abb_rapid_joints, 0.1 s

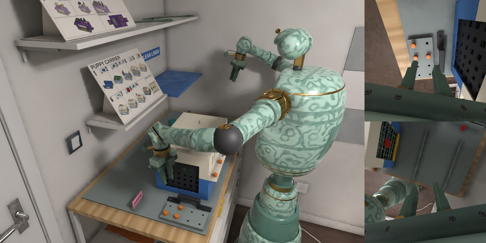R joints 91 44 -61 108 -132 129 148, 443 -182 1278, 16 19 -97, 77 -64 0, 31. L joints 78 96 -90 98 122 -99 33, 292 565 1063, -11 -4 -99, 2 -100 4, 30. Torso joints 459. Base. Camera -286 1127 1728, 59 -67 -45, -76 -65 -1
T_ROB_R: MoveAbsJ [90.5,44.4,-60.7,108.3,-132.5,129.1,147.5], vmax, fine, tool0;
T_ROB_R: g_MoveTo 30.5;
T_ROB_L: MoveAbsJ [78.0,95.5,-89.6,97.6,122.4,-98.8,33.0], vmax, fine, tool0;
T_ROB_L: g_MoveTo 30.4;
Set_torso [459.1];
Set_base [0.0,0.0,0.0];

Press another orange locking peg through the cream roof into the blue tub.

T_ROB_L: MoveAbsJ [72.6,96.6,-95.5,100.9,113.2,-84.3,26.8], vmax, fine, tool0;
Set_base [-0.1,-0.1,0.0];
